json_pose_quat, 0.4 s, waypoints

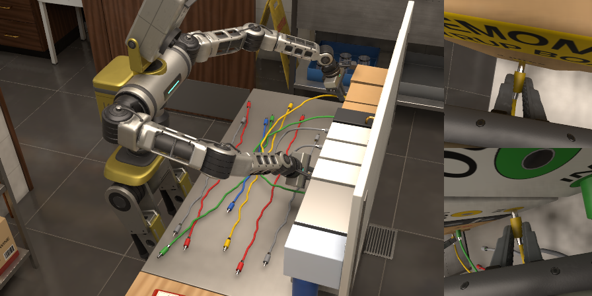R 535 136 56, 42 64 -64, 1 -71 -71, 14. L 528 618 73, 36 19 -91, -3 -98 -21, 14. Base. Camera 812 -1283 1297, -31 72 -62, 93 36 -4
{"right": {"position": [0.535, 0.136, 0.056], "rotation": [0.374, -0.902, 0.077, -0.201], "gripper": 0.014}, "left": {"position": [0.528, 0.618, 0.073], "rotation": [0.103, -0.978, 0.034, -0.180], "gripper": 0.014}, "base": [0.000, 0.000, 0.000]}

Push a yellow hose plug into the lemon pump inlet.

{"right": {"position": [0.563, 0.131, 0.057], "rotation": [0.368, -0.899, 0.091, -0.221], "gripper": 0.000}, "left": {"position": [0.554, 0.612, 0.076], "rotation": [0.100, -0.974, 0.035, -0.199], "gripper": 0.000}, "base": [-0.001, 0.000, 0.001]}
